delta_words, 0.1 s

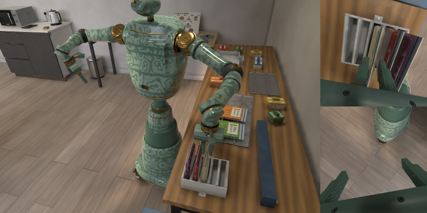R -543 608 1296, 29 94 18, 52 0 -85, 110. L 160 671 653, -1 100 -1, -95 0 31, 20. Base. Camera 1702, -3 55 83, 100 6 0

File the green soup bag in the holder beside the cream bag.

R right 0 L right 1 up 2 away 1 tipaway 0 B500500500
